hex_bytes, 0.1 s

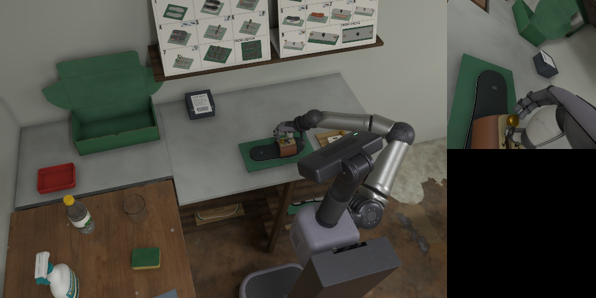R 266 1180 930, 1 100 0, -86 1 50, 21, tips 12 23 104, 20 57 105, 5 56 105, -8 34 54. Base. Camera 1274, 1 80 60, 100 -2 0

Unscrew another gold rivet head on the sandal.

8048047FF7F7805A1BB9E800800800800800800800800800800800800800800800
